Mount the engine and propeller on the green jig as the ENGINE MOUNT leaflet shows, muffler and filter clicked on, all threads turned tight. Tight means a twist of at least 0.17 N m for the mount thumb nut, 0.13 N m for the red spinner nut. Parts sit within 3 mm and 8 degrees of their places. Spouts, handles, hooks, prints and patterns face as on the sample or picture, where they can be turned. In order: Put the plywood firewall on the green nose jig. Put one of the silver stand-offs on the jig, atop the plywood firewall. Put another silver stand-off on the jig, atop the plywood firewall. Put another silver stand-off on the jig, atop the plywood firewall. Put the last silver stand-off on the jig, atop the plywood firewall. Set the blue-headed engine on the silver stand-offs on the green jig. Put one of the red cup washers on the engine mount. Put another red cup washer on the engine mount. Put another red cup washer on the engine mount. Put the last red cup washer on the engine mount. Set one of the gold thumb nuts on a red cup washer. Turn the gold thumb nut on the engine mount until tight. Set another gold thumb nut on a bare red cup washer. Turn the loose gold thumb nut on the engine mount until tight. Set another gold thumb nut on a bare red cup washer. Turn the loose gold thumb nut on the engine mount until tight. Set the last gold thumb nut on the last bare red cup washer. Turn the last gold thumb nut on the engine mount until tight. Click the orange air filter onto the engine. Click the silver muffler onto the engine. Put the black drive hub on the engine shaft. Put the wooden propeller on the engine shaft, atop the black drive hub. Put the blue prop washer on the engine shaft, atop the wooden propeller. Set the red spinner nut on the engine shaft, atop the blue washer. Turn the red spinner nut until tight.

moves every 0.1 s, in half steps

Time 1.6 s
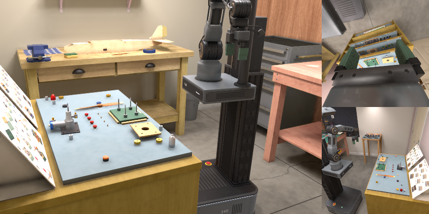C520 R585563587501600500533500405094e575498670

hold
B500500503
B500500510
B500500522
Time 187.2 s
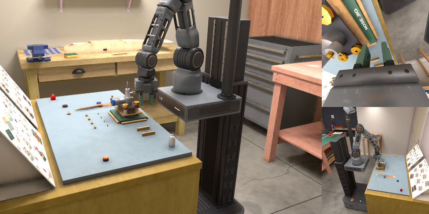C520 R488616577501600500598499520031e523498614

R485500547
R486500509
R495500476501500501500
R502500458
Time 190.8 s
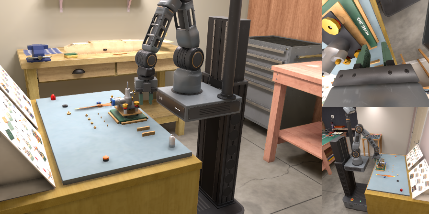C520 R487616582500600500598500520031e523497616

R486500509
R495500476
R505500457
R505500446
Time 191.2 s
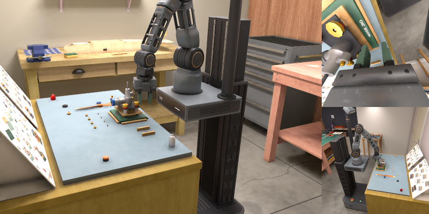C520 R487616579501600500598499520030e522498614

R505500449
R507500476
R506500506
R499498547
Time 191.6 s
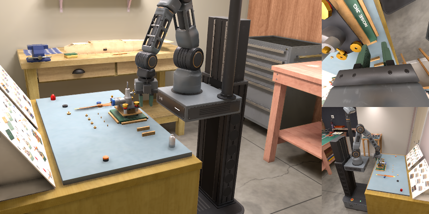C520 R488616574500600500598500520031e522498612

R490498568
R485500547
R486502509
R495500476
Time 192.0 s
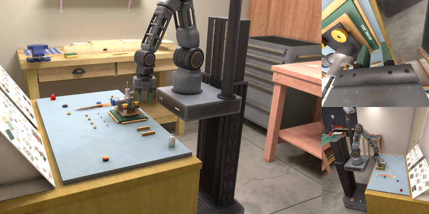C520 R486616583500600500598500520031e523497616

R503500456
R503500445
R505498449
R507498476
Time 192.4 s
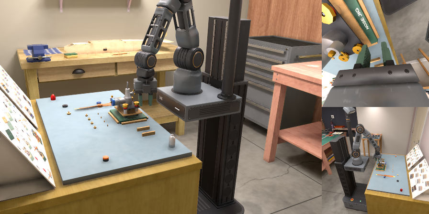C520 R488616574501600501598499519031e522498612

R507498501
R507500507
hold
hold
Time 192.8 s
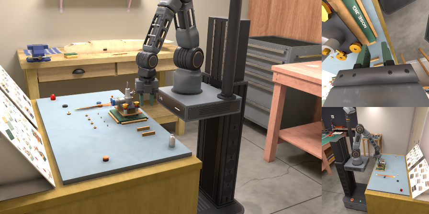C520 R489616574500600500598500520031e522498613

hold
R494500538
R487500568
R483498550
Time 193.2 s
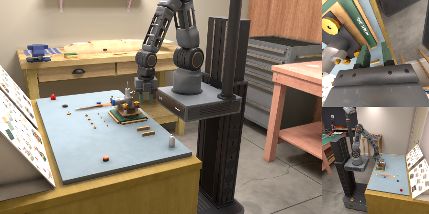C520 R487616582500600500598500520031e523497616

R485500507
R494502475
R503500459
R505498446
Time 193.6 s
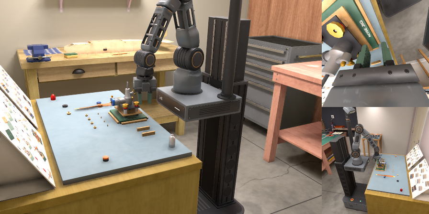C520 R487616580501600500598499519031e522498615

R506500448
R507500473
R507500504
R501500545
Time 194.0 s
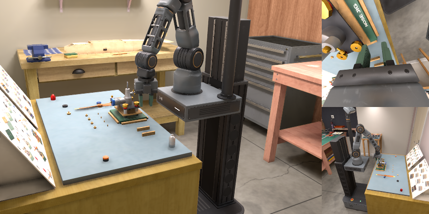C520 R488616574500600500598500520031e522498612

R491498569
R491486550500498500500
R497472517500492500500
R499456499500476500500
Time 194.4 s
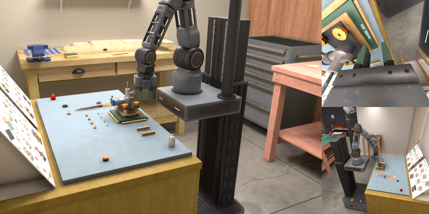C520 R487613584500600500598500522031e526496619

R496444496500456500500
R493450493500440500500
R490468487501430501500
R483498475503426500500
